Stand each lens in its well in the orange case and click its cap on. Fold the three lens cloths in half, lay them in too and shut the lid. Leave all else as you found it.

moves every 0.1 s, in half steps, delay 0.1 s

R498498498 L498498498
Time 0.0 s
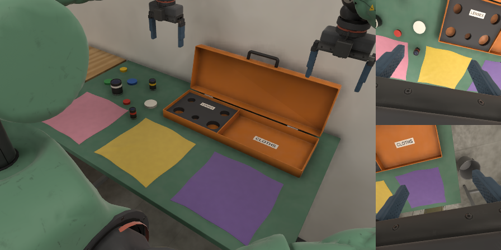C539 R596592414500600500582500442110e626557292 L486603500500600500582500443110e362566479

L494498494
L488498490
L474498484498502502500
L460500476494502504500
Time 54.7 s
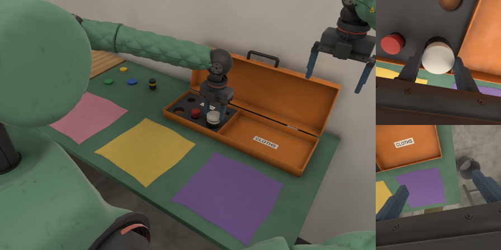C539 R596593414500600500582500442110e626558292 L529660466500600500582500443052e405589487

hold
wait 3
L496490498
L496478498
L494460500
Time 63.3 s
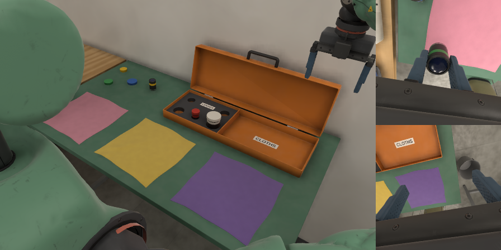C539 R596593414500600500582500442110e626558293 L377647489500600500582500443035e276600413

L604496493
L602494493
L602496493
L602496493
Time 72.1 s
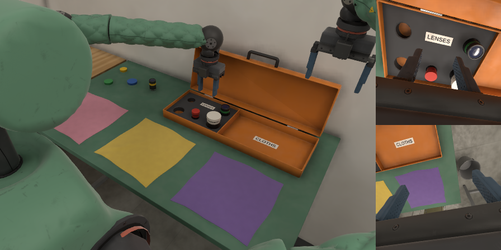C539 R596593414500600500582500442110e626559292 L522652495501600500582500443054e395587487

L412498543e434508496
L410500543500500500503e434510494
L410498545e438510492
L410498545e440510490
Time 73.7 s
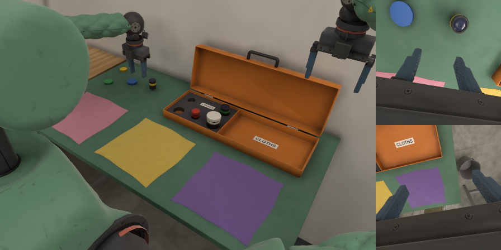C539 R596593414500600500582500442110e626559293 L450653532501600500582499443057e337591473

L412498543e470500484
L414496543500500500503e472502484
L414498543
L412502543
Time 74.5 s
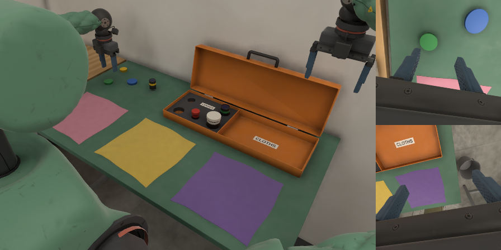C539 R596593414500600500582500442110e626559293 L416657549501600500582499443060e321594464

L492574502502500502497
L498560500
L500540496
L500522498
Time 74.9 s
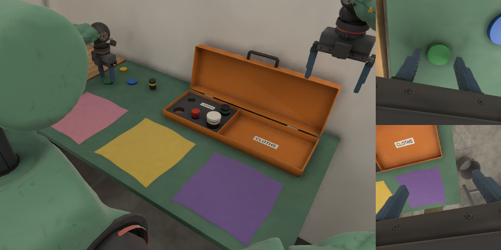C539 R596593414500600500582500442110e626559292 L412672551500600500582500443057e321596464

L500508496
hold
hold
L504496496500500500492
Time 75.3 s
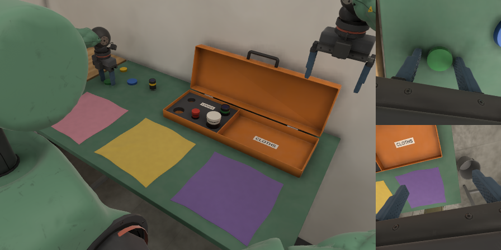C539 R596593414500600500582500442110e626559292 L412675551500600500582500443057e321597464

hold
L506494496
L504494498500500500492
hold
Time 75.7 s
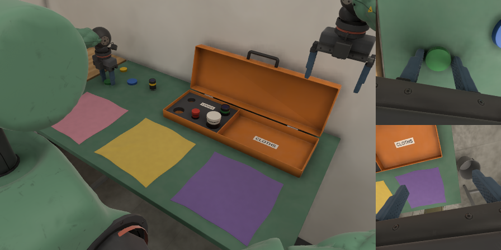C539 R596593414500600500582500442110e626559293 L413675550500600500582500443041e322597464

L500496498500500500492
hold
L500496496500500500492
hold
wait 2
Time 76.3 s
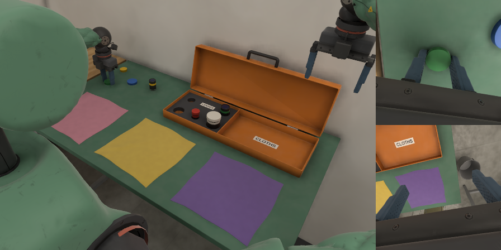C539 R596593414500600500582500442110e626559292 L413675550500600500582500443040e322597464

L504494496
hold
L502494496
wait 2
L500488498
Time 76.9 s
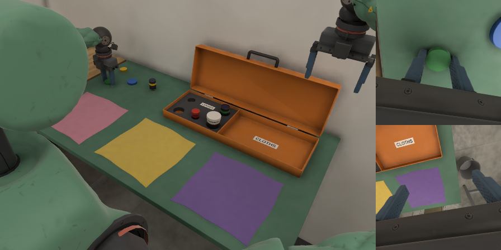C539 R596593414500600500582500442110e626559292 L413675550500600500582500443040e322597464

L500478498
L500460498
L502442496
L504422496
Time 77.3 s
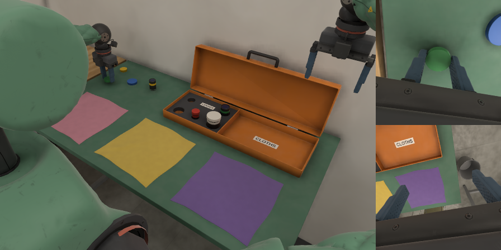C539 R596593414500600500582500442110e626559292 L413670550500600500582500443040e321597464

L510412492e516476510
L534420480
L562438466
L578470458
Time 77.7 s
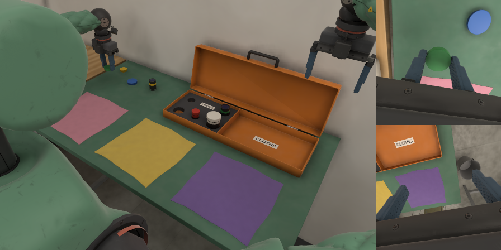C539 R596593414500600500582500442110e626559292 L418654548500600500582500443040e321592464

L586486453
L588496451
L590496451e556496532
L590496451e560490532
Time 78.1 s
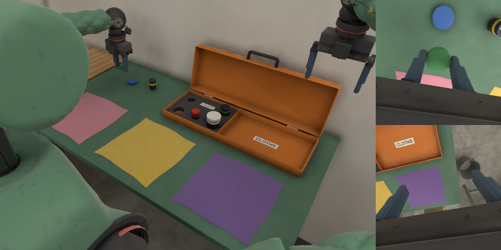C539 R596593414500600500582500442110e626559293 L435652539500600500582500443040e328592468

L588496451
L588496451
L588496451
L590498449
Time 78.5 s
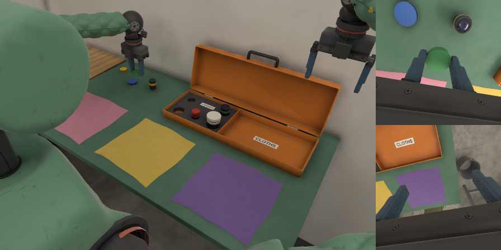C539 R596593414500600500582500442110e626559293 L453652530500600500582500443040e338590473

L588496451e572496530
L590496451e578492530
L590496451e578496528
L588498451e580500525
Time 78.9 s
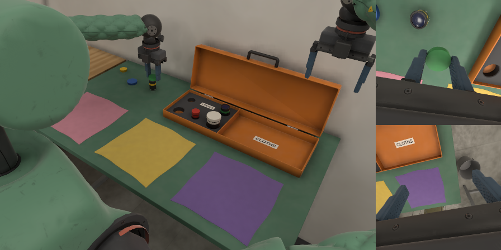C539 R596593414500600500582500442110e626558293 L471652520500600500582500443040e350589478

L588496453e582498523
L586494453
L588494451
L586496451
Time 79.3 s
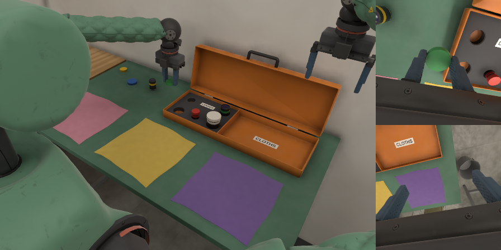C539 R596593414500600500582500442110e626559293 L489652511500600500582500443040e364588483

L588498451e592498515
L588498451
L588496453
L590496451
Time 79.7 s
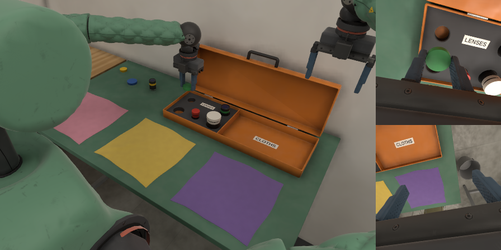C539 R596593414500600500582500442110e626559293 L508652502500600500582500443040e380587486

L586498453e598506505
L586498451e598502501
L584496453e598500497
L584500453e596512495
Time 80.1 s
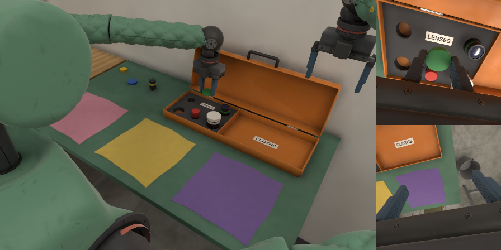C539 R596593414500600500582500442110e626558292 L526652493500600500582500443040e398586487

L582502455e594512493
L558518468e572518494
L532534480e550528496
Re500506514 L512532492e530526496
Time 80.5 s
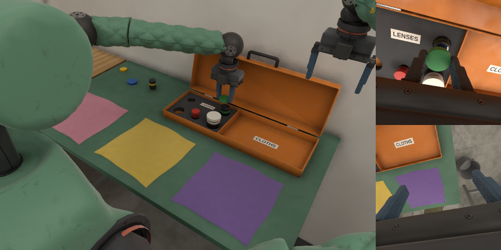C539 R597593414500600500582500442110e626558292 L541655485500600500582500443040e413587486

L502522498
L498512498
hold
hold
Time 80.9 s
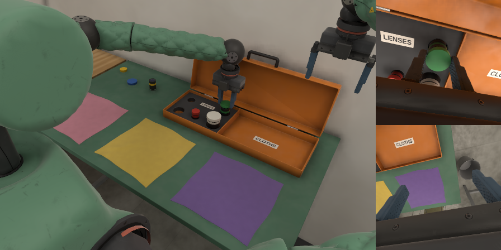C539 R596593414500600500582500442110e626558292 L542659484500600500582500443040e415590486

L496498500
hold
hold
L496498500
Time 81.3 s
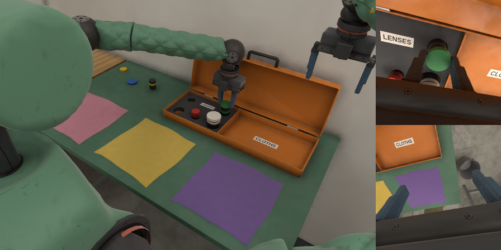C539 R597593414500600500582500442110e626558292 L542659484500600500582500443040e416590486

L494498502
L494498502
hold
hold
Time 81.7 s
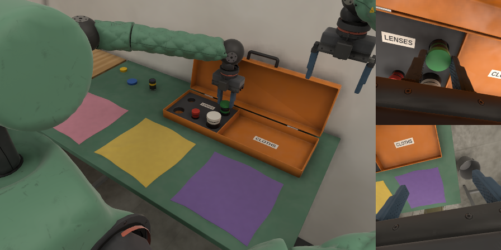C539 R596593414500600500582500442110e626558292 L541660485500600500582500443040e415590486

hold
L498500500
hold
L498502498
L498502498500502500500
L498504498
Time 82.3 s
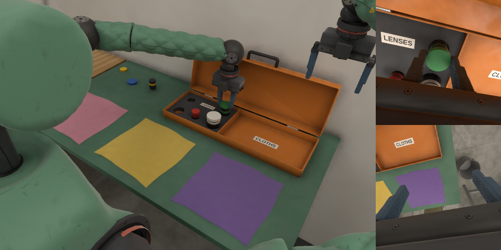C539 R596593414500600500582500442110e626558292 L541660485500600500582500443040e415591486

L498502500
L498504500
L498504500
L498504498
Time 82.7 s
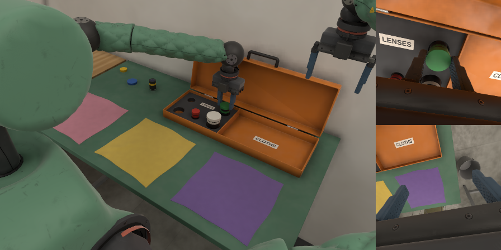C539 R596593414500600500582500442110e626558292 L542662485500600500582500442040e415591486

L498502498
L498502500
L496504500
L496506500
L496508500
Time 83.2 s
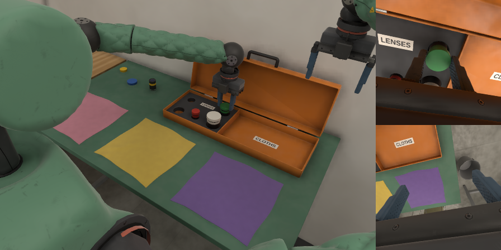C539 R596593414500600500582500442110e626558292 L542662485500600500582500442040e415592486

L498510500
L498512500
L496514500
L496516500
L496518500
L496520498
hold
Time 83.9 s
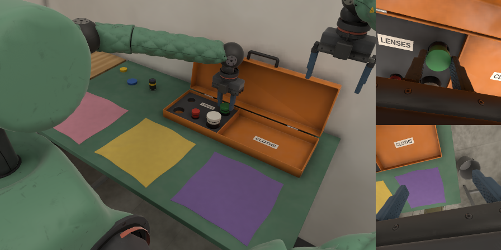C539 R596593414500600500582500442110e626558293 L542662485500600500582500442040e416592486

hold
hold
L496520500498500502490
hold
L496522500500500500500
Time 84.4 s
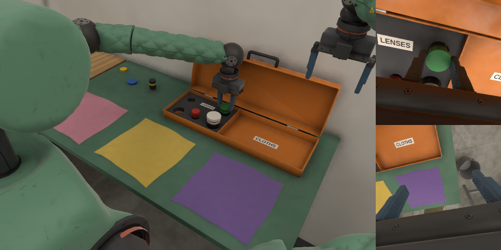C539 R596593414500600500582500442110e626559293 L542663485500600500582500442040e416593486

L496522498
L496524498
hold
hold
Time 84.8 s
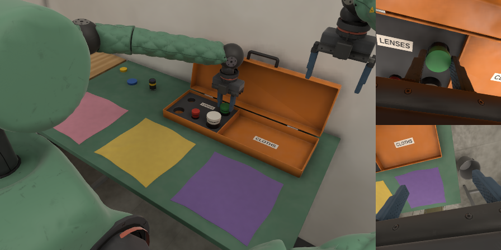C539 R596593414500600500582500442110e626558293 L542663485500600500582500442040e416593486

hold
L496516500
L496510500
L496504500
L496498498
L496494498
L496488498e514494498
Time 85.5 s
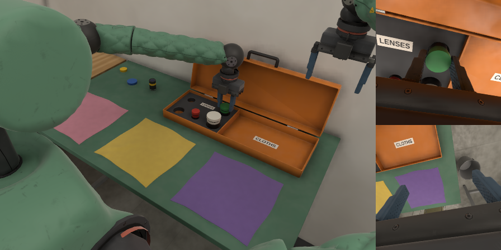C539 R597593414500600500582500442110e626559293 L542663485500600500582500442040e416593486

Le514496498
L498490498
hold
hold
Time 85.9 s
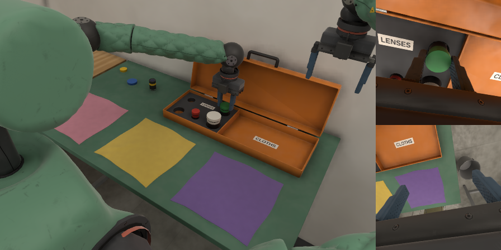C539 R597593414500600500582500442110e626559292 L542662485500600500582500442040e415591486

hold
hold
hold
L498496498
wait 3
L498498500500498500500
L498500500
L498502498
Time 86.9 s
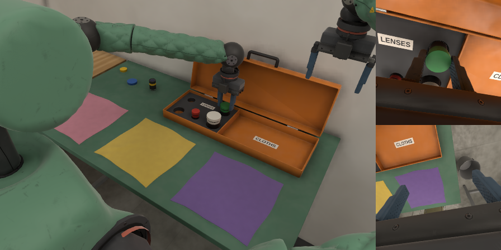C539 R596593414500600500582500442110e626559292 L542662485500600500582500442040e416591486

L498504498500500500519
hold
hold
hold
